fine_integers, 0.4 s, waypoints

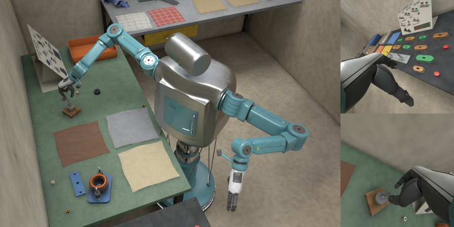R 299 -674 142, 0 0 -100, 53 -85 0, 15, tips 15 26 124, 15 68 125, 7 44 74. L 400 430 282, 0 0 -100, -88 -47 0, 96, tips 15 12 123, 21 -106 124, 4 -106 125. Base. Camera 1127 581 1512, -57 -37 -73, -57 82 3
29913,-67395,14186,30199,8646,70,1491,1518,2584,12397,1504,6774,12523,650,4376,7411,40029,42990,28228,-26908,16192,-43,9600,1518,1198,12310,2118,-10565,12424,410,-10619,12530,0,0,0

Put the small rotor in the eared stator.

29869,-67359,8465,30198,8645,65,1510,1533,2571,12400,1518,6828,12511,595,4355,7418,40037,42991,28226,-26909,16192,-42,9600,1518,1198,12310,2118,-10565,12424,410,-10619,12530,-1,-1,3
